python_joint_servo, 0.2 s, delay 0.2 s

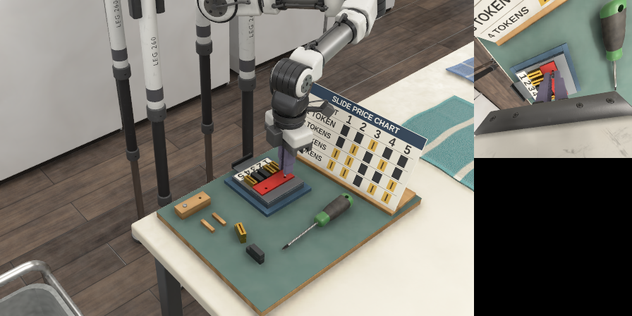R joints -43 99 92 112 -98 -86 -157, 686 -105 81, -1 1 -100, 100 -3 -1, 8. Torso joints 656. Camera 1483 -721 915, -66 41 -63, 52 85 0
arm.servo_j([-0.746, 1.720, 1.600, 1.957, -1.703, -1.497, -2.744])
arm.gripper.move(0.008)
torso.move(0.656)

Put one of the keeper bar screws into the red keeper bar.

arm.servo_j([-0.745, 1.705, 1.617, 1.963, -1.682, -1.486, -2.749])
arm.gripper.move(0.000)
